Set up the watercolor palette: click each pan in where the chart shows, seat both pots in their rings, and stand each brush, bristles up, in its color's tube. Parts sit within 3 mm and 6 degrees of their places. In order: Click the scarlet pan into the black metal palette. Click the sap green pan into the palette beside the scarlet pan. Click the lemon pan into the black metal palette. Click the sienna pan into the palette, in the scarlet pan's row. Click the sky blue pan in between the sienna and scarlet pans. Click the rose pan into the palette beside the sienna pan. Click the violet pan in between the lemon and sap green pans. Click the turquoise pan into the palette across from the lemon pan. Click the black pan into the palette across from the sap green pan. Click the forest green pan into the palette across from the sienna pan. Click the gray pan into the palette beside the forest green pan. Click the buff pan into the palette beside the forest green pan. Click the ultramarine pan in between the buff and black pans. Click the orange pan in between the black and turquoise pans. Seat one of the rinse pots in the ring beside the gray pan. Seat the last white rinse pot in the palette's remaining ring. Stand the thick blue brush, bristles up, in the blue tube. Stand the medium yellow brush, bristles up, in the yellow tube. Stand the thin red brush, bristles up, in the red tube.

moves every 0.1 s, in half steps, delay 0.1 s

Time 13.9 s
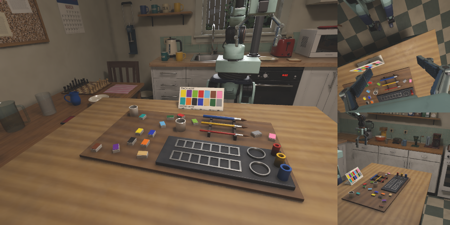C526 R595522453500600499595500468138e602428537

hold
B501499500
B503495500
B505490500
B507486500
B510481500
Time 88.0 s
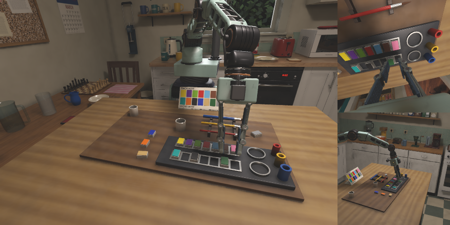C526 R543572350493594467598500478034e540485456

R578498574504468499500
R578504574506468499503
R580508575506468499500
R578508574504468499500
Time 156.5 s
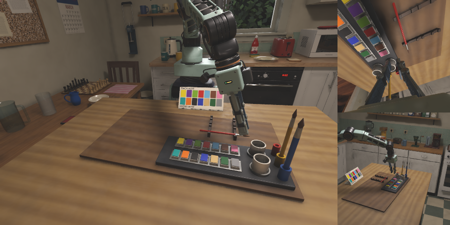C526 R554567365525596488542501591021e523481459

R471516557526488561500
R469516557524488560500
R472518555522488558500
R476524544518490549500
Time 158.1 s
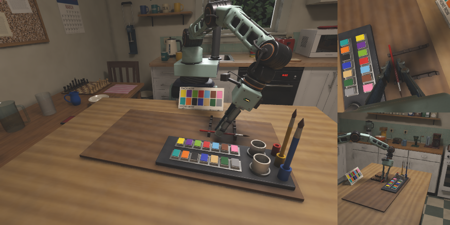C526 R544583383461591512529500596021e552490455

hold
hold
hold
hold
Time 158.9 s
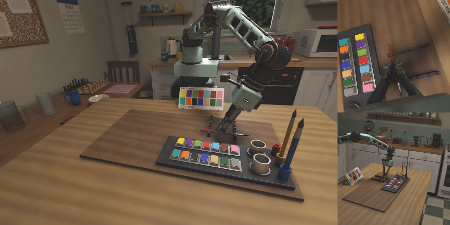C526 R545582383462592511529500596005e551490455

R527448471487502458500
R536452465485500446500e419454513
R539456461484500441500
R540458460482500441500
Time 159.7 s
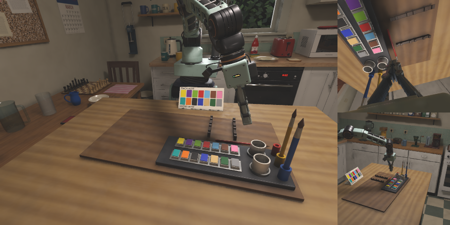C526 R560562368536593489529500596000e523478460

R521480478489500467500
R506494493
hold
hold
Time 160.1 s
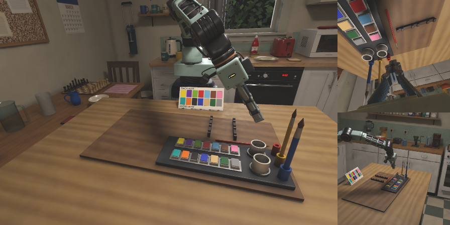C526 R564558364553583483529500596000e514482460

hold
R499512506503498513510
R497526512509498526500
R499536516512498537500
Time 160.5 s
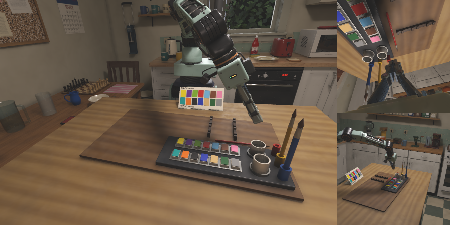C526 R563560365548586485529500596005e515481460

R496544520514498546506
R496548520516496550500
R496548520514496550504
R495546515509498541500
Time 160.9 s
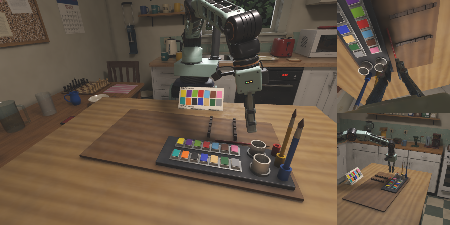C526 R562570369517598496527500596018e531483457

R495540511506500528500
R497524505503500515500
hold
hold
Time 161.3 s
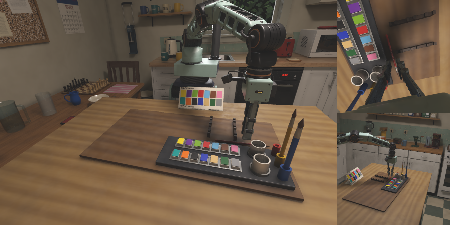C526 R562577370500600500526501596019e542489455

hold
R500516500
R500532500
R498540500
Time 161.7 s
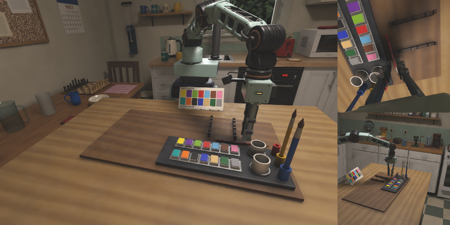C526 R562579371500600499526501596020e542489454

R500536500
R500522500
R500508500
hold
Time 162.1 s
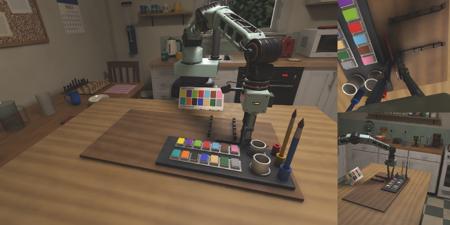C526 R562585370500600499526501596019e542493453

R500502500502500500480
hold
hold
hold
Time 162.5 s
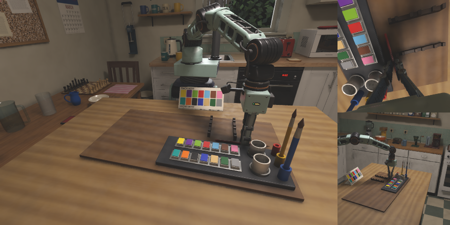C526 R562585370500600500526500596006e543494453

hold
hold
R495486503
R487464512
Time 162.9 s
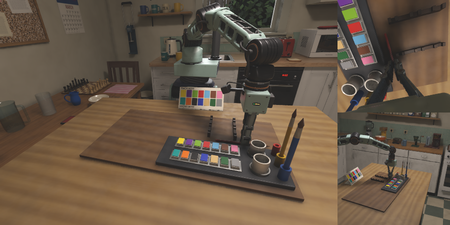C526 R562585371500600500526500597005e543494453

R470452526500502498500
R449452546500504498500
R447474548500504500500
R459506536500504500500
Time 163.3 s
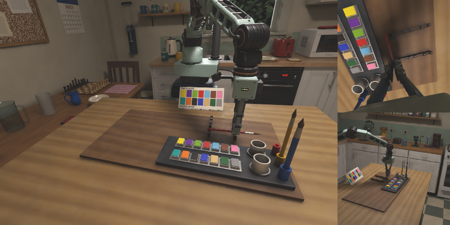C526 R554575377500600499528501596005e537480458

R479524520
hold
R498502502
R500500500
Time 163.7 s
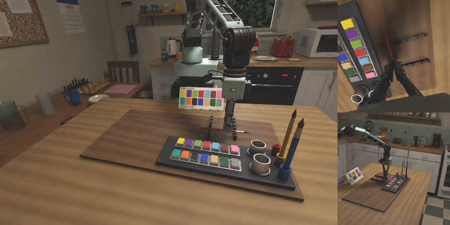C526 R550578381500600500529500596005e533475461

hold
hold
R500508500
R500516500
R500516500
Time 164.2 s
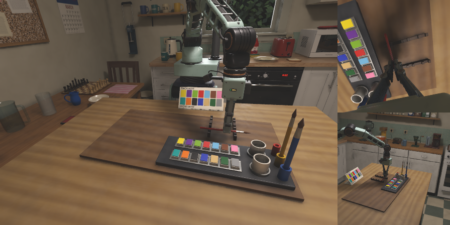C526 R550579381500600500529500596005e533475460

R500508500
hold
R500502500500500500511
hold
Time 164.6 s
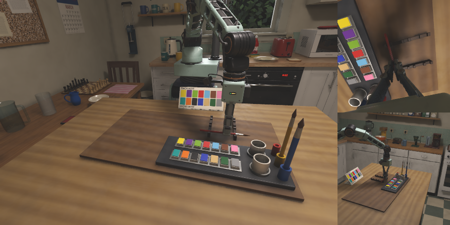C526 R550581381500600500529500596005e533476460

hold
hold
R500494500
R500472500
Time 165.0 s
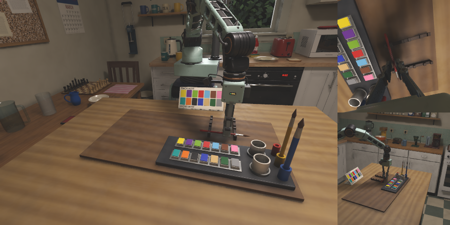C526 R550581381500600500529500596017e533476460

R500446500
R500434500
R500444500
R500468498
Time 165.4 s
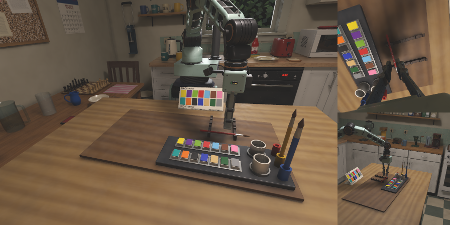C526 R549572381500600499529500596017e533472462

hold
R500500500
hold
R500498500502500502500
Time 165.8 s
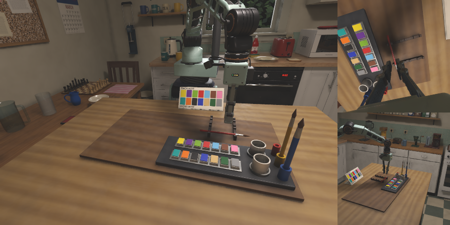C526 R549568381500600500529500596017e533470463

R494490501504500511500
R489488504507500524500
R484506507512500537500
R480532508514500546500
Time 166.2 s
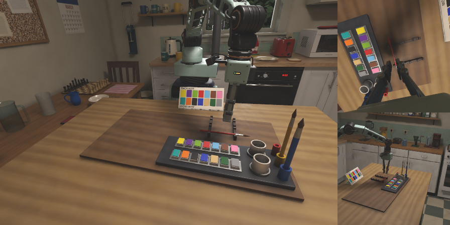C526 R548566381492600502529500596017e536472462

R481546504513500544500
R487542503509500533500
R491526504504500517500
hold
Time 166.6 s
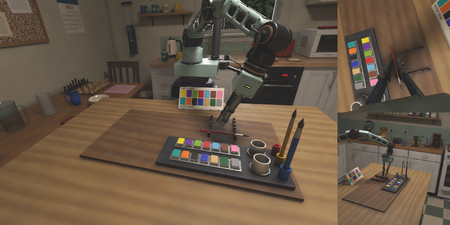C526 R545574383463592511530500595017e550486457

hold
hold
hold
hold
R502514498
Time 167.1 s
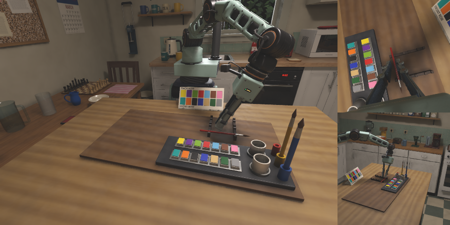C526 R544575383461591512530500596017e550487456

R502528498
R502540500
R500538500
R500524500
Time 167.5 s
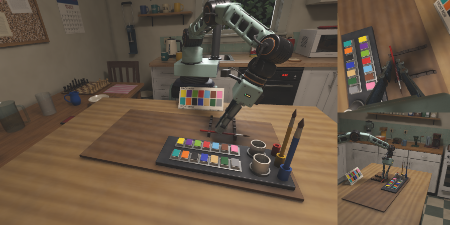C526 R544580383461591512530500595017e551489455

R500510500500500500483
hold
hold
hold
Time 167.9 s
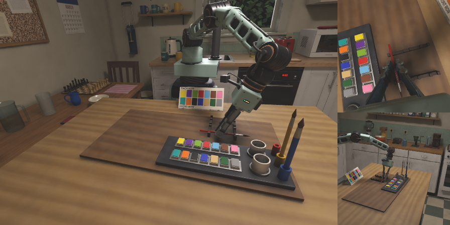C526 R544583383461591512530500595009e551491455

hold
hold
R502496498500500498500
R508476492497500487500
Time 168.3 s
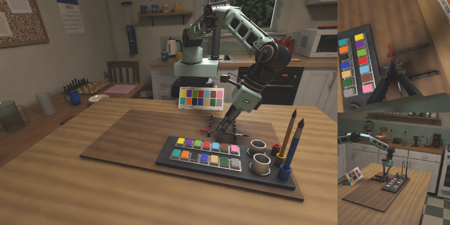C526 R544583383461591512530500595005e551491455

R518456481491500474500
R526448473487500458500
R534452465485500448500
R540456460482500441500
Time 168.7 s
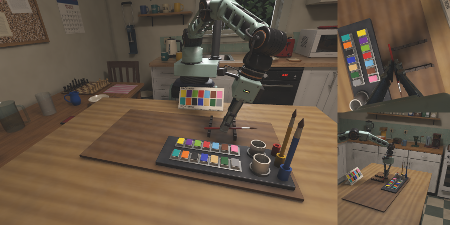C526 R548575379478597506529500596005e544483457

R542458460482500441500
R542458460482500441500
R542460460480500440500
R540460460480502440500
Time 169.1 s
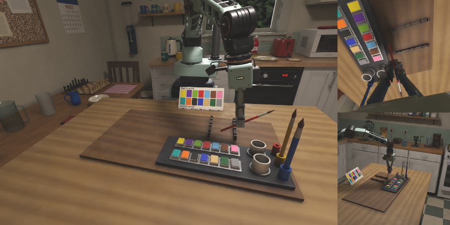C526 R557566371520598494529500596005e528478459

R540460460482502441500
R540462460483500439500
R540464460481500438500
R538470459481500438500
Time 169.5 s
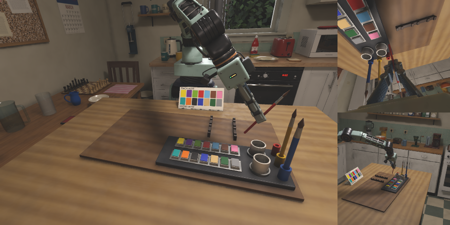C526 R566557362559579482529500596005e512484460

R537482461482500443500
R527508469487502456500
R519528480490502469500
R510524490
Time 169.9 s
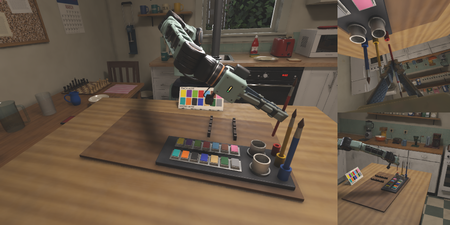C526 R573553355584547475529500596005e504501458

hold
R500502502500500500500
hold
hold
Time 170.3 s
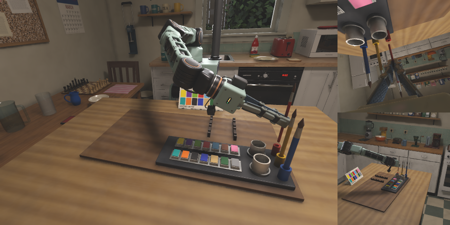C526 R574556353587541473529500596005e503507457

R502510502
R501518504
R500518502
R500514500
